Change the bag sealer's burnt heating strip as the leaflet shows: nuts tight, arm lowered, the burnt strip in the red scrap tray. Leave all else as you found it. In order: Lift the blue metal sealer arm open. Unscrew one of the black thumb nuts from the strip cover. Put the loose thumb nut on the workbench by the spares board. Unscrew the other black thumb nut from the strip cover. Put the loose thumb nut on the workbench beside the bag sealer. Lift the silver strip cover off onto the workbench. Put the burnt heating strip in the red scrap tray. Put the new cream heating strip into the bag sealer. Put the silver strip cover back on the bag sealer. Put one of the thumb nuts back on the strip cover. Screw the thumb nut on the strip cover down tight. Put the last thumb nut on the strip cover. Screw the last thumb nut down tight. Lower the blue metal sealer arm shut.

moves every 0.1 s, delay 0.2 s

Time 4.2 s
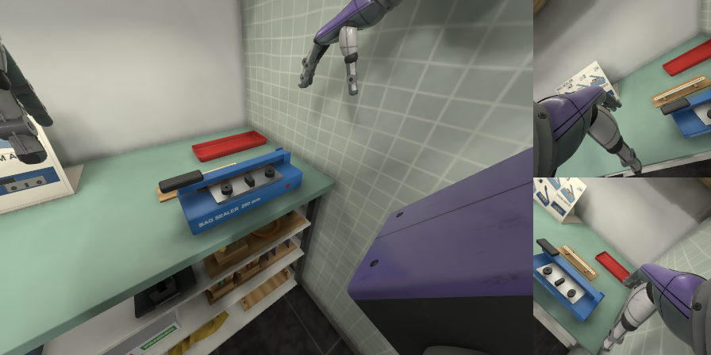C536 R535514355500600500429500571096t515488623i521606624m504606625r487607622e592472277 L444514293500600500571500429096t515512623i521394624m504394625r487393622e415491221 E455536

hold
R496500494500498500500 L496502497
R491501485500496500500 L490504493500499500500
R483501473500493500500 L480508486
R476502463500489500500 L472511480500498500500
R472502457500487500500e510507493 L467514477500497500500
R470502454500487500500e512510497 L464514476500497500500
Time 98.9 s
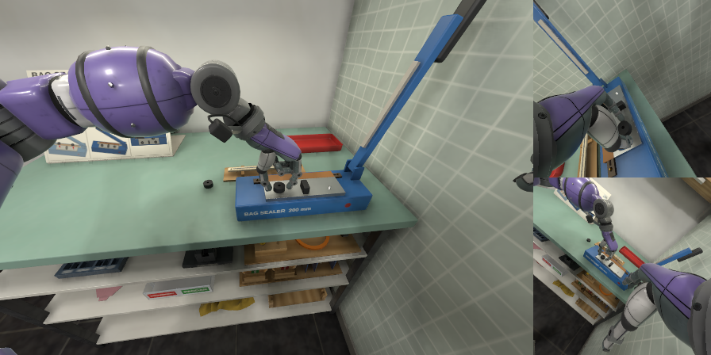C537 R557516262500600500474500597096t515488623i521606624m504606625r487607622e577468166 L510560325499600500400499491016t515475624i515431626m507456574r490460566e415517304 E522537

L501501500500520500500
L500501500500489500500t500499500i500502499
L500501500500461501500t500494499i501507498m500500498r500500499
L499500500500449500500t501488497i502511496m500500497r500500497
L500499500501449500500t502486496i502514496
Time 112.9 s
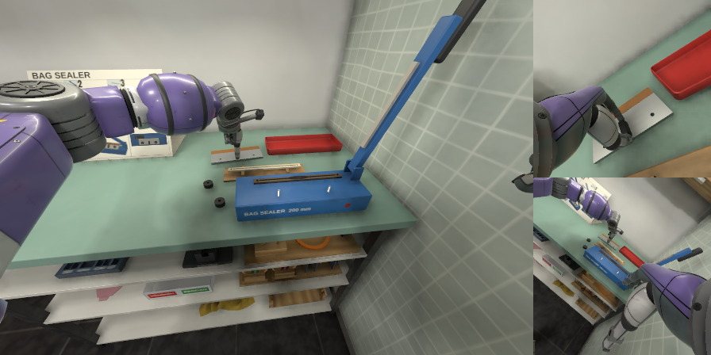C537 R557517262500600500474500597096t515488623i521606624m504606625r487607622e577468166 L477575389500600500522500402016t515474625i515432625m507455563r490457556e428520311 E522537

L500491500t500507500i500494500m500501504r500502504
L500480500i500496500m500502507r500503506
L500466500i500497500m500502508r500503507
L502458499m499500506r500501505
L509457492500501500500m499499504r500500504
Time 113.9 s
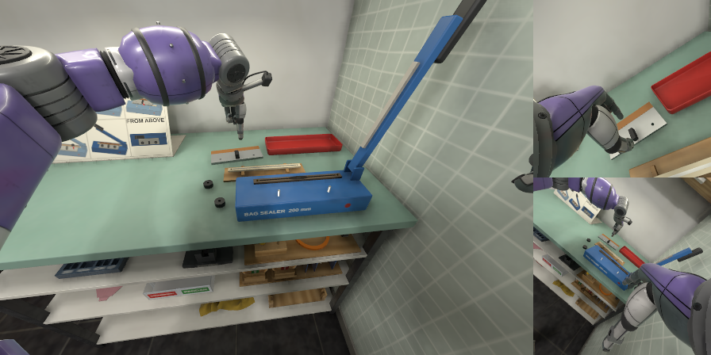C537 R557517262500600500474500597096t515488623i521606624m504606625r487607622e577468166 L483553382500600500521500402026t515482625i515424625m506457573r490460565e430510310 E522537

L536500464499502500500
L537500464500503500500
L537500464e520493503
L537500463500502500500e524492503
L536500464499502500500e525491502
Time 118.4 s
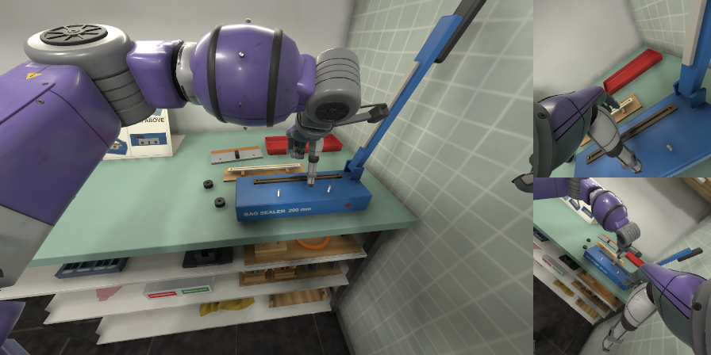C537 R557517262500600500474500597096t515488623i521606624m504606625r487607622e577468166 L525558341500600500512500401070t516512623i515395624m506457574r490460566e452506313 E522537

L500507500t499486490i499510499
L500506500t500487484i499510491e500500500
L500506500t500490486i500512484e500500500
L500507500t501489492i501511484e500500500
L500509500t501489497i502510490e500504501
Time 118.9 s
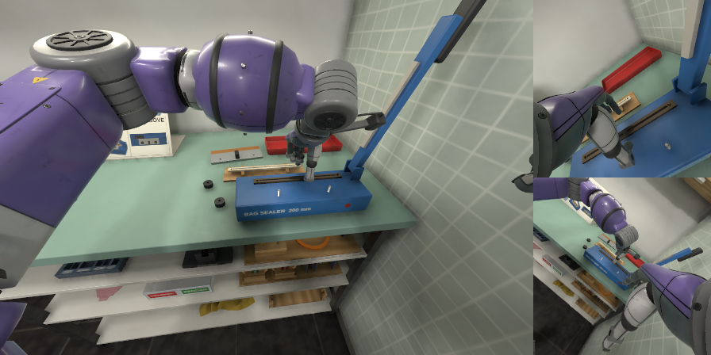C537 R557517262500600500474500597096t515488623i521606624m504606625r487607622e577468166 L525561341500600500512500401036t516487612i515415621m506457574r490460566e453507313 E522537

L500511500t501494499i502510497e501507502
L500513499i501506499e501507502
L500512500i500505500e502504501
L500512500i500503500
L500506500
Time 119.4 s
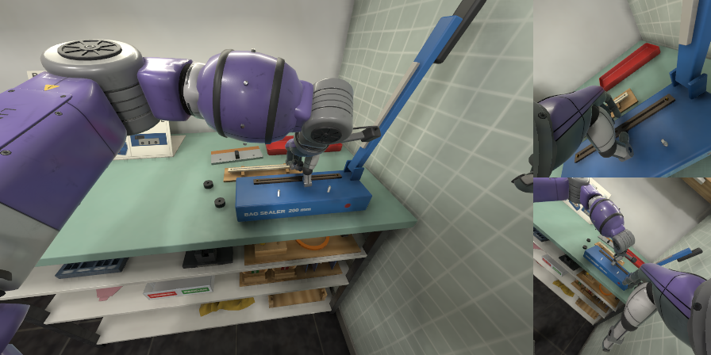C537 R557517262500600500474500597096t515488623i521606624m504606625r487607622e577468166 L526567341500600500512500401019t517477607i517430608m506457574r490460566e453510314 E522537

hold
Lt500497499i501504499m500500499r500500499
Lt500494498i501506498m500500497r500500497
Li501506498
Lt501494498i501506498m500500497r500500497
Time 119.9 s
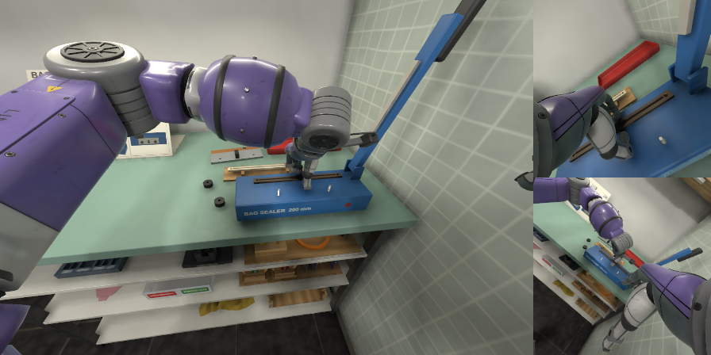C537 R557516262500600500474500597096t515488623i521606624m504606625r487607622e577468166 L525569341500600500512500401015t517476606i518434607m506457574r490460566e453510314 E522537

Lt501494499i501505499m500500497r500500497
Lt501499502i500502502m500500503r500500503
Lt500499502i499497502
Lt500501501i500499501
L500501500t500497499i500505499m500499499r500500499
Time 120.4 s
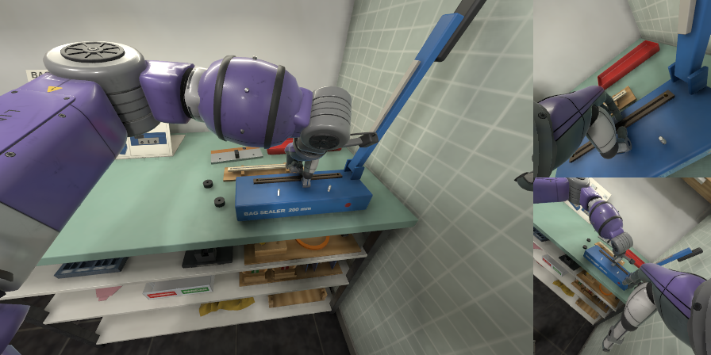C537 R557516262500600500474500597096t515488623i521606624m504606625r487607622e577468166 L525569341500600500512500401005t518469605i519440607m506457571r490460564e453510314 E522537

L500502500t500493497i501508497m500500497r500500497
Lm500500497
Lt500493497i501507497m500500497r500500497
Lm500500497r500500497
Lm500500497
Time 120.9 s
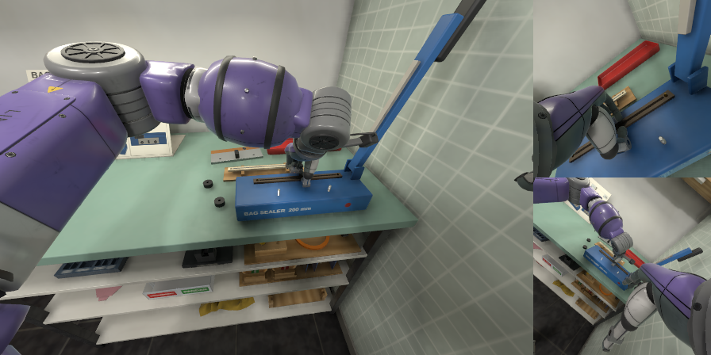C537 R557516262500600500474500597096t515488623i521606624m504606625r487607622e577468166 L525569341500600500512500401004t518468606i518440607m506457571r490460563e453510314 E522537

Lm500500497r500499497
hold
Lm500500497r500499497
L500500500
hold
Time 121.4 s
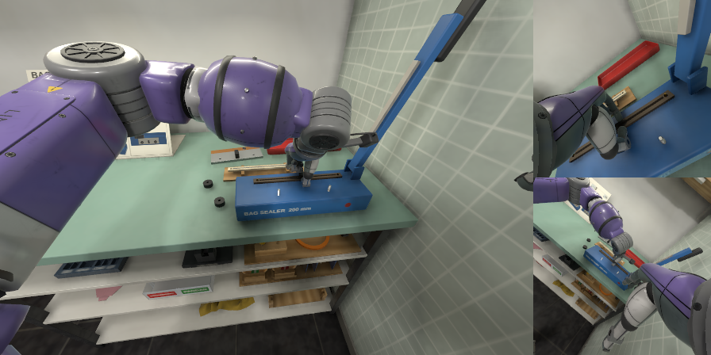C537 R557516262500600500474500597096t515488623i521606624m504606625r487607622e577468166 L525569341500600500512500401004t518467606i518440607m506457566r490459559e453510314 E522537

L500498501t501494497m500499498r500499498
L500496501
L500493501
L500491500
L500488500
L500484500
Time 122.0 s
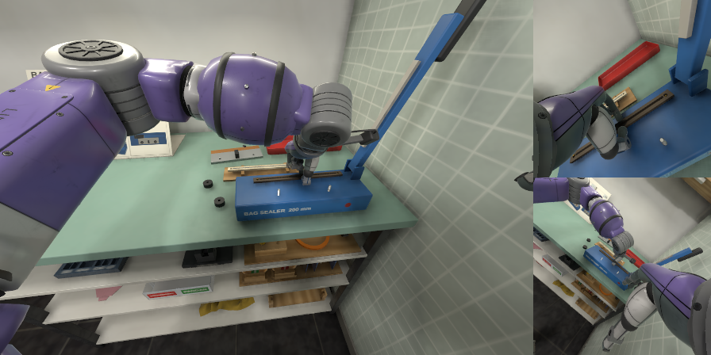C537 R557516262500600500474500597096t515488623i521606624m504606625r487607622e577468166 L525567341500600500512500401004t518467606i518440607m506456563r490457556e453510314 E522537

L500479500
L500480500
L500485500
L500492500
hold
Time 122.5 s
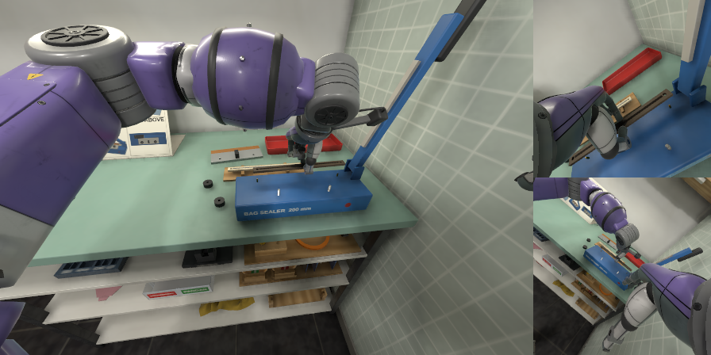C537 R557516262500600500474500597096t515488623i521606624m504606625r487607622e577468166 L525559341500600500512500401004t518467606i518440607m506456563r490457556e452506313 E522537

hold
hold
L499493506
L498487514500499500500e499494498
L495489529500498500500e500497499
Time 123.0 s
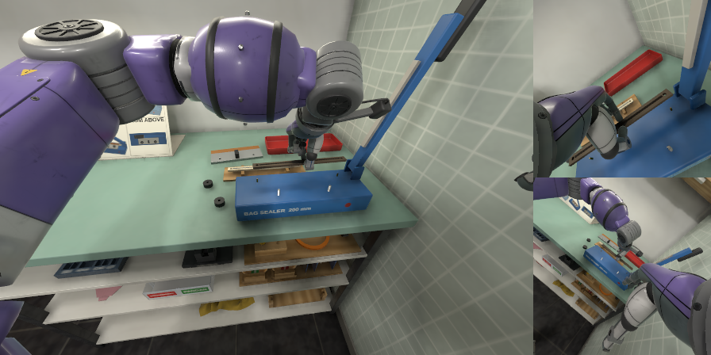C537 R557516262500600500474500597096t515488623i521606624m504606625r487607622e577468166 L525556341500600500512500401004t518467606i518440607m506456563r490457556e452505312 E522537

L493496544500497500500e502503501
L492500553500497500500e505506502
L492501554500497500500e508507502
L492501550500497500500e513509503
L492501545e513508502
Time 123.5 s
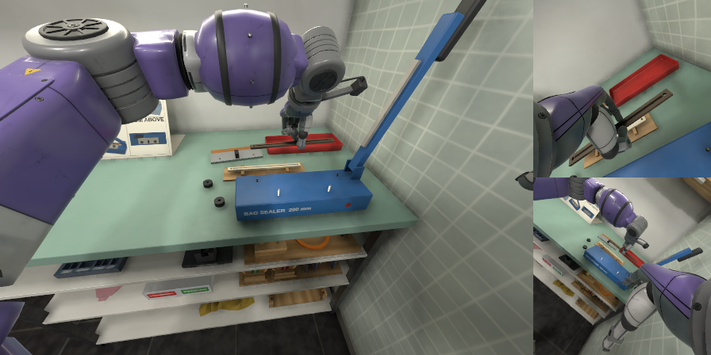C537 R557516262500600500474500597096t515488623i521606624m504606625r487607622e577468166 L522553361500600499516499401004t518467606i518440607m506456563r490457556e453505312 E522537

L495501533501499500500
L497500521501499500500
L500499510
hold
hold
